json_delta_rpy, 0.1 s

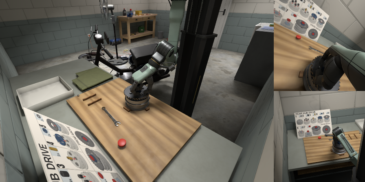R 441 272 109, 5 0 -100, 100 -2 5, 10, tips 22 36 129, 24 77 131, 8 52 89, -13 49 79. Base. Camera 668 815 534, -29 -77 -56, -93 36 -2

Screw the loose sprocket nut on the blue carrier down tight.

{"arm": {"position": {"x": 0.2, "y": -0.4, "z": 0.0}, "rotation": {"roll": 0.0, "pitch": 0.0, "yaw": 3.4}}}
